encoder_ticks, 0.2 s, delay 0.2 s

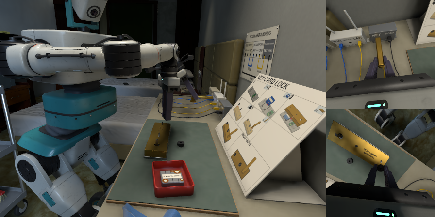R joints 93 -4 -87 87 -87 93 -128, 374 100 79, 0 0 -100, -63 78 0, 26. L joints 108 92 -104 135 -118 75 61, 435 401 104, 55 14 -82, 26 -97 0, 21. Torso joints 238. Base. Camera 609 -606 344, -32 90 -30, 94 35 4
3105,2004,1064,3033,1055,3109,587,26,3276,3097,862,3580,710,2899,2740,21,238,0,0,2048

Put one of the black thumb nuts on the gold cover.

3098,2028,1058,3088,1050,3103,618,16,3276,3098,863,3580,709,2899,2740,12,238,0,0,2048
